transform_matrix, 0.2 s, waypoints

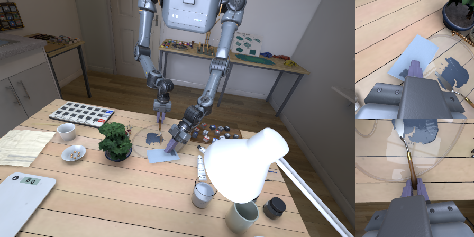R 443 -20 20, 14 -2 -99, 30 -95 6, 16. L 653 82 21, 50 -38 -77, -61 -79 -1, 0. Base. Camera 1187 164 616, -80 -9 -59, -21 97 13
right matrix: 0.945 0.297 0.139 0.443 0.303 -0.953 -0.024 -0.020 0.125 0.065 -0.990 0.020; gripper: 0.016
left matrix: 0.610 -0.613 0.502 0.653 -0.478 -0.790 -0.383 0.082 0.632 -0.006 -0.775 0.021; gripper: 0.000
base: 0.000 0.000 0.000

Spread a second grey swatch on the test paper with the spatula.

right matrix: 0.945 0.298 0.133 0.435 0.302 -0.953 -0.014 -0.013 0.122 0.054 -0.991 0.019; gripper: 0.000
left matrix: 0.616 -0.612 0.497 0.650 -0.479 -0.791 -0.381 0.082 0.626 -0.003 -0.780 0.017
